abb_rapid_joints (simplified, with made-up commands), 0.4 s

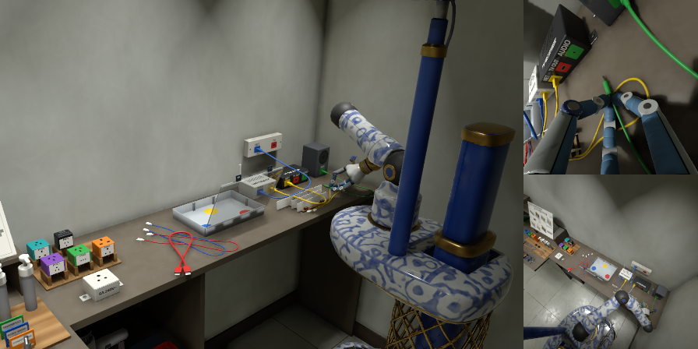R joints 10 72 -53 101 -70 -88 -144, 525 -254 815, 64 38 -67, -58 -34 -74, 5, tips 0 -10 147, 10 4 146, -10 4 146. Torso joints 531. Base. Camera -658 1169 1556, 71 -61 -36, -64 -77 5
MoveAbsJ [10.2,71.7,-53.3,101.2,-70.3,-88.1,-143.7], v10, fine, tool0;
g_MoveTo 4.9;
Set_thumb [0.0,-10.0,146.5];
Set_index [10.1,3.9,146.1];
Set_middle [-9.8,3.7,146.2];
Set_torso [531.3];
Set_base [0.0,0.0,0.0];

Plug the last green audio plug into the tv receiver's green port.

g_MoveTo 0.0;
Set_thumb [0.0,-2.5,147.0];
Set_index [4.7,2.5,146.3];
Set_middle [-3.3,2.2,146.5];
Set_base [0.1,0.0,0.0];
